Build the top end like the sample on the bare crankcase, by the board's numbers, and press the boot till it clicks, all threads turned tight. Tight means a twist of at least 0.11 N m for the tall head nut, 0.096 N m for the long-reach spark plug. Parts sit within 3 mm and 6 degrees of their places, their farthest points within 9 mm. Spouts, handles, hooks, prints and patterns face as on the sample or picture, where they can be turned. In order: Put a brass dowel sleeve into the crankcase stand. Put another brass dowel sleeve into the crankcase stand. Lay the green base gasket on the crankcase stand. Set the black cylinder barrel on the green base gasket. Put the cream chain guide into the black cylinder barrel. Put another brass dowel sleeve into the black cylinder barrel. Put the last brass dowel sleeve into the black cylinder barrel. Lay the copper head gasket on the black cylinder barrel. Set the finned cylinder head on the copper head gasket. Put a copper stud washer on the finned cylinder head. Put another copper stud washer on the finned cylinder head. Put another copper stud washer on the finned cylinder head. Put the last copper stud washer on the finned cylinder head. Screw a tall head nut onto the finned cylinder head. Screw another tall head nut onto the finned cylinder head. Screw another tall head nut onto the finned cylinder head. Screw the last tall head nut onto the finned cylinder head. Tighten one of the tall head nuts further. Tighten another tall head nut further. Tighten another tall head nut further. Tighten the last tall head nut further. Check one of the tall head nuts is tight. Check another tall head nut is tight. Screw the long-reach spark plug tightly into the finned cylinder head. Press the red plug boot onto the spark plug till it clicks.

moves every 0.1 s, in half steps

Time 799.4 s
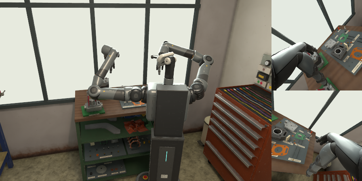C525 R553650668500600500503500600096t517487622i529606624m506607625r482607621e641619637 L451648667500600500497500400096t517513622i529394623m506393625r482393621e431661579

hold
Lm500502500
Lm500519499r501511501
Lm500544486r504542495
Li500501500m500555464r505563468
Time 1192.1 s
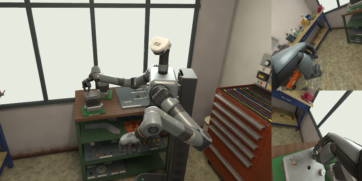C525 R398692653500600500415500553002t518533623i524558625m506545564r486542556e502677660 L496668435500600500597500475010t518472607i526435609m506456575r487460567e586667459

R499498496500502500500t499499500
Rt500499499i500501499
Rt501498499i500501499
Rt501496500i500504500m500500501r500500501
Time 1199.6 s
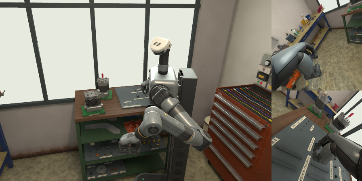C525 R525720708500600500401500486001t515533623i524557625m506544569r487540560e599678642 L496668435500600500597500475010t518472607i526435609m506456575r487460567e586667459

R413440447500518500500e488514498
R406444442499520502500
R406452442499520502500m500500497r500501498
R403454443499520502500
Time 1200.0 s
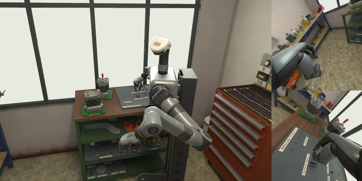C525 R505708695500600500400500499001t516533623i524557625m506544566r487541558e596681643 L496668435500600500597500475010t518472607i526435609m506456575r487460567e586667460

R400456440501520503500
R401460438501520503500m500501499r500502499
R401460438499520502500
R400460440499520502500
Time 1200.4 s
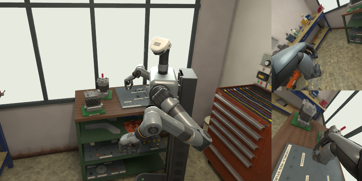C525 R486700684499600501401499512002t516533623i524557625m506544564r486542556e585685651 L496668435500600500597500475010t518472607i526435609m506456575r487460567e586667460

R402464441499520502500
R401464438499520502500
R401466438499518502500
R399466438499518502500
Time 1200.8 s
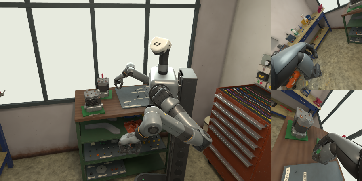C525 R462691669499600500404499528002t516533623i524557625m506545563r486543556e565687663 L496668435500600500597500475010t518472607i526435609m506456575r487460567e586667460

R401468438499520502500
R401470438499520502500
R399474438499520502500
R397480437501520503500
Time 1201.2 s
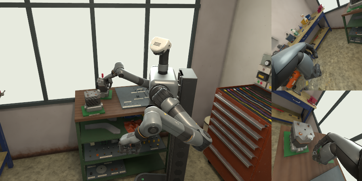C525 R443685657499600501409499541002t516533623i524557625m506545563r486543556e537684669 L496668435500600500597500475010t518472607i526435609m506456575r487460567e586667460

R401486438501518503500
R411498444499512502500
R427510454499508502500
R457518472
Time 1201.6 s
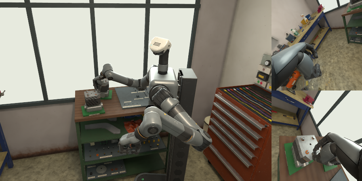C525 R421684644499600501415498552002t516533623i524557625m506545563r486543556e515682664 L496668435500600500597500475010t518472607i526435609m506456575r487460567e587667460

R481518487499502502500
R495514496
R500508500
R500504500
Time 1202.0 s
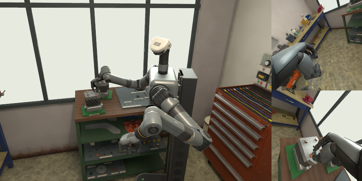C525 R419687642498600501415498553002t516533623i524557625m506545563r486543556e513682662 L496668435500600500597500475010t518472607i526435609m506456575r487460567e586667460

hold
hold
hold
Rt505513496i499487495
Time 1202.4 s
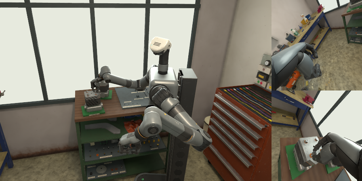C525 R418687642498600501415498553002t516533623i524557625m506545563r486543556e514682662 L496668435500600500597500475010t518472607i526435609m506456575r487460567e586667460

R501504503t505517495i499483493
R501508504t505517494
R501510504i498482492
R501508503t504517494
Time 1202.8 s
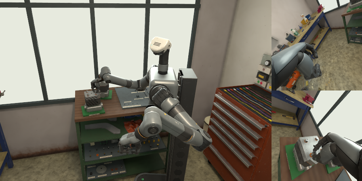C525 R419689643498600501415498553001t517533623i524557625m506545563r486543556e514683663 L496668435500600500597500475010t518472607i526435609m506456575r487460567e586667460

R501508503
R500508500
R500508500
R500508500
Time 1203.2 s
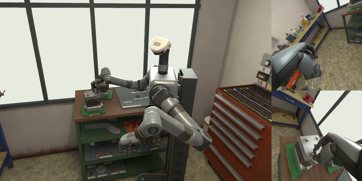C525 R419691643498600501415498553001t516533623i524557625m506545563r486543556e515683663 L496668435500600500597500475010t518472607i526435609m506456575r487460567e586667460

R500506500
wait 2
R500502500t503510497i499489496
R500500500t501502500i500498500
Rt500499500i500501500
R499500497t500499500i500501500
R496502486t500498500i500502500
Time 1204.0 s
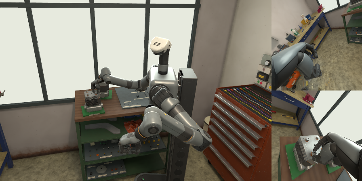C525 R419691643498600501415498553004t516531623i525559625m506545563r486543556e515683662 L496668435500600500597500475010t518472607i526435609m506456575r487460567e586667460

R497504478499500497500t500498500i500502500
R512504485t500496499i500504499
R526502505499500497500t501498500i501504500m500499503r500499503
R524498529t501500500m500499507r500498506
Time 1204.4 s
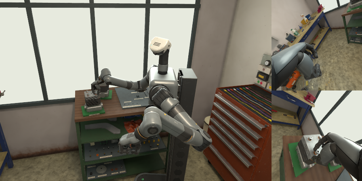C525 R420691640500600500415500552010t516528623i525564625m506544564r486543557e516684662 L496668435500600500597500475010t518472607i526435609m506456575r487460567e586667460

R511500548m500500506
R491500544i499495498m500500504
R475500523r500500502 L501498504
R468500489m500500503r500499503 L498500499
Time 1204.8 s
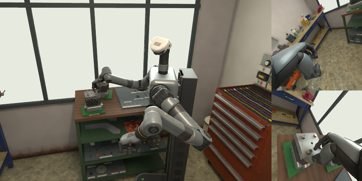C525 R419691648500600500415500553008t517529623i525564625m506544570r487541562e517683663 L496668436500600500597500475010t518472607i526435609m506456575r487460567e586667459

R469500460m500500503r500499503
R491500452m500500503r500499503
R511498455i500500501m500500502r500500502
R525498481499500502500t505505500 L501502498
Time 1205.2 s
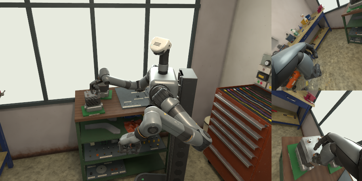C525 R417691639500600500415500553010t516528624i525564625m506544574r487540566e513684660 L496668435500600500597500475010t518472607i526435609m506456575r487460567e586667459

R533500509t501501500
R527500539 L501498503
R512500551m500500501
R491502544i500495498 L501498503
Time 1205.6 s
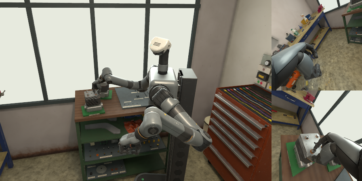C525 R421691644499600500415500552010t517529624i525566626m506544574r487540566e518685663 L496668435500600500597500475010t518472607i526435609m506456575r487460567e587667460

R474502521i500497499
R466500488
R471500461i500501500
R491498452e479498488
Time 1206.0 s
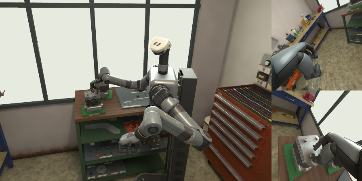C525 R416691645500600500415500553011t512526624i525564625m506544575r487540566e514684661 L496668435500600500597500475010t518472607i526435609m506456575r487460567e586667459

R509498455
R525500481t505505499 L501500498
R535502510t501502500
R527500539 L501500503
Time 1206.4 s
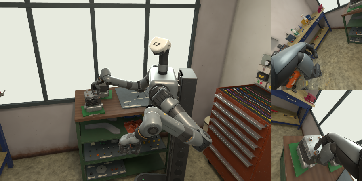C525 R420691639500600500415500552009t517529623i525565625m506544575r487540566e516685661 L496668435500600500597500475010t518472607i526435609m506456575r487460567e587667460

R512500551t499500500i500499500
R492500542
R472500520i500497500 L499498502
R464498488
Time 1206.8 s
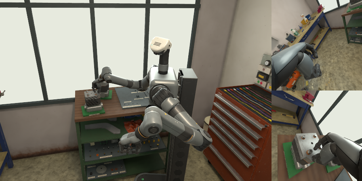C525 R419691647499600500415500552008t517529623i525564625m506544575r487540566e517683663 L496668435500600500597500475010t518472607i526435609m506456575r487460567e586667460

R471500461 L499502497
R493500453
R512500453t506503500 L501500498
R524500479t506505500
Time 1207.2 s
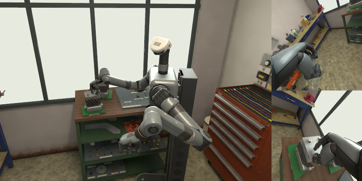C525 R417691639500600500415500552010t516528623i525564625m506544575r487540566e513684660 L496668435500600500597500475010t518472607i526435609m506456575r487460567e586667460

R533500509t502501500 L501500498
R527500539 L501498503
R512500553t499499500e524492523
R491502545
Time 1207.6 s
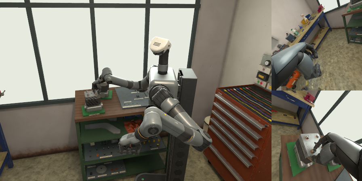C525 R421691644500600500415500552010t518529624i525566626m506544575r487540566e518684663 L496668435500600500597500475010t518472607i526435609m506456575r487460567e587667460

R474500521i500497499 L499498502
R467500486
R469500460 L499504497
R491500452i500501500 L501502498
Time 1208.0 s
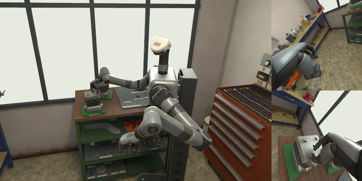C525 R416691644500600500415500553012t512525624i525563625m506544575r487540566e514683662 L496668435500600500597500475010t518472607i526435609m506456575r487460567e586668459

R511500455t506504500
R526498479t505506499 L501500498
R535500510t501502500
R527500539
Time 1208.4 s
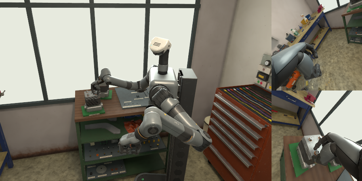C525 R420691639499600500415500552009t518529623i525565625m506544575r487540566e516685661 L496668435500600500597500475010t518472607i526435609m506456575r487460567e586668460

R510500552 L501498503
R491502544i499495499
R474500521i500497500 L499498502
R466498488i500499500
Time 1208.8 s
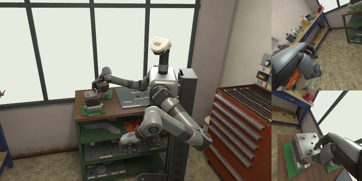C525 R419691648500600500415500552009t517529624i525564625m506544575r487540566e517684663 L497668435500600500597500475010t518472607i526435609m506456575r487460567e586667459

R471500461
R491500452
R510500453e496504492
R524500479t505505499 L501502498
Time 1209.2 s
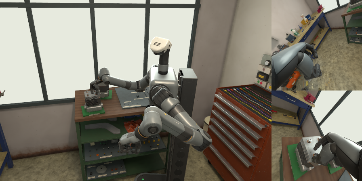C525 R417691641500600500415500552011t515526624i525564625m506544575r487540566e513684660 L496668435500600500597500475010t518472607i526435609m506456575r487460567e586667459

R533500509t501502500
R527500539
R512500551t499499500 L501498503
R491500544
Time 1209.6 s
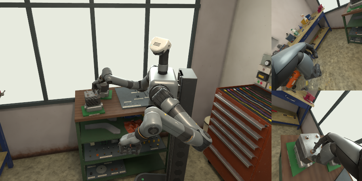C525 R421691644499600500415500552009t517529624i525566625m506544575r487540566e518684663 L496668435500600500597500475010t518472607i526435609m506456575r487460567e587667460

R474500521 L499498502
R466500488
R471500461 L499502497
R491500452
